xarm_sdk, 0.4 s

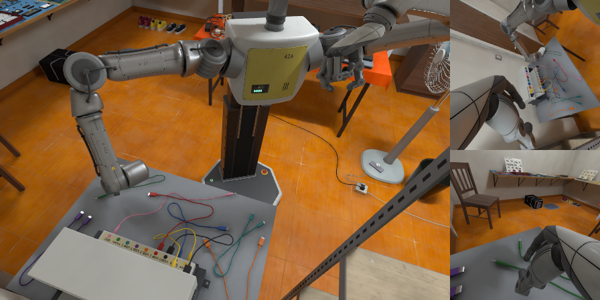R 274 -654 51, 13 -42 -90, -98 -19 -5, 7, tips 17 34 122, 18 68 124, 7 47 79, -11 43 71. L 442 31 567, 51 0 -86, 13 99 8, 16, tips 16 -28 122, 18 -74 123, 7 -47 80, -11 -44 71. Base. Camera 879 -369 923, -63 17 -76, 21 98 4
right.set_servo_cartesian([274.1, -654.1, 50.7, -176.8, -26.2, -80.2])
right.set_gripper_position(58)
right.move_thumb(17.0, 34.1, 122.1)
right.move_index(18.1, 67.7, 123.9)
right.move_middle(7.1, 47.0, 79.1)
right.move_ring(-10.7, 43.3, 71.0)
left.set_servo_cartesian([441.7, 31.0, 566.6, 174.7, 30.0, 169.9])
left.set_gripper_position(135)
left.move_thumb(15.9, -27.7, 122.3)
left.move_index(17.7, -73.9, 123.4)
left.move_middle(6.5, -46.9, 79.7)
left.move_ring(-10.7, -43.7, 71.1)
base.move(0.0, 0.0, 0.0)

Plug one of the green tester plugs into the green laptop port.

right.set_servo_cartesian([266.9, -654.9, 49.2, -177.4, -25.6, -82.3])
right.set_gripper_position(59)
right.move_thumb(17.0, 33.9, 122.1)
right.move_index(18.0, 66.7, 123.6)
right.move_middle(7.1, 47.1, 80.2)
right.move_ring(-10.7, 43.2, 71.1)
left.set_servo_cartesian([442.6, 31.5, 566.4, 174.7, 30.0, 169.9])
left.move_thumb(16.2, -27.6, 122.3)
left.move_index(17.7, -73.8, 123.3)
left.move_middle(6.3, -46.7, 79.6)
left.move_ring(-10.6, -43.7, 71.2)
base.move(-0.1, 0.0, 0.0)
